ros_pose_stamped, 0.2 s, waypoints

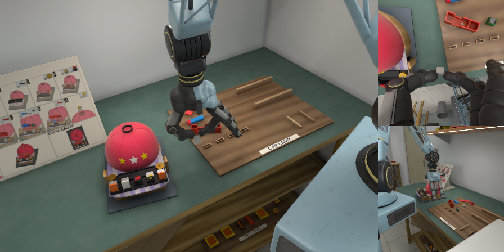R 511 54 112, -2 -3 -100, -53 -85 3, 11, tips 0 -19 158, 30 109 169, 0 15 161, -30 106 171. Camera 76 481 656, 56 -52 -64, -71 -70 -6
pose: {position: {x: 0.5109, y: 0.0545, z: 0.1121}, orientation: {x: 0.962, y: -0.274, z: -0.003, w: 0.016}}
gripper: {position: 0.0109}
thumb: {thumb_x: 0.0000, thumb_y: -0.0192, thumb_z: 0.1582}
index: {index_x: 0.0303, index_y: 0.1089, index_z: 0.1690}
middle: {middle_x: 0.0000, middle_y: 0.0150, middle_z: 0.1606}
ring: {ring_x: -0.0303, ring_y: 0.1060, ring_z: 0.1708}

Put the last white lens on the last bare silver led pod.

pose: {position: {x: 0.5146, y: 0.1238, z: 0.1203}, orientation: {x: 0.964, y: -0.266, z: -0.002, w: 0.007}}
gripper: {position: 0.0000}
thumb: {thumb_x: 0.0000, thumb_y: -0.0107, thumb_z: 0.1541}
index: {index_x: 0.0303, index_y: 0.1045, index_z: 0.1714}
middle: {middle_x: 0.0000, middle_y: 0.0016, middle_z: 0.1531}
ring: {ring_x: -0.0303, ring_y: 0.1032, ring_z: 0.1719}
